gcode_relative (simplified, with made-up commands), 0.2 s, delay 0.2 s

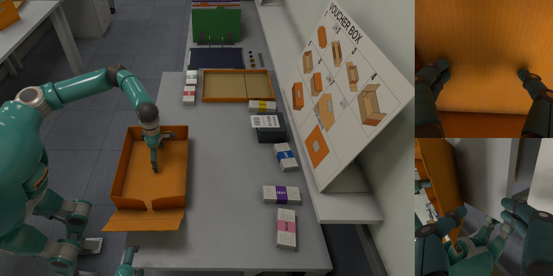R 560 -300 68, 0 74 -67, 2 -67 -74, 54, tips 0 -36 145, 12 35 146, -12 35 146. L 555 128 18, 0 1 -100, 3 -100 -1, 110, tips 0 64 145, 12 -63 146, -12 -63 146. Base. Camera 772 -595 871, -1 70 -72, 100 1 -1

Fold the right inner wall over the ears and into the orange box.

T1 G91 G1 X-1.2 Y19.9 Z3.9 A1.6 B-0.1 C0.0 S53.7
T2 G91 G1 X0.0 Y0.0 Z0.0 A0.0 B0.0 C0.0 S94.9
